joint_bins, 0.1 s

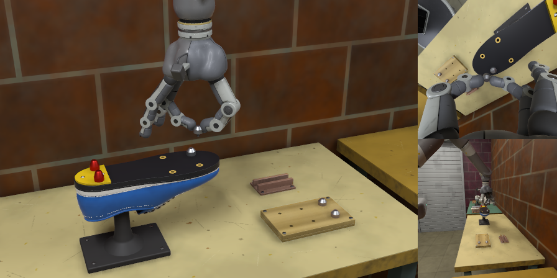R joints -12 36 6 94 -21 60 -25, 620 169 226, -1 0 -100, 87 49 -1, 10, tips 0 -19 158, 30 94 176, 0 15 160, -30 95 176. Torso joints 827. Base. Camera -113 767 626, 70 -59 -41, -65 -76 -1

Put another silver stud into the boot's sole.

126 135 130 118 125 131 121 0 128 128 128 128 128 128 128 128 128 128 128 128 128 128 128 128
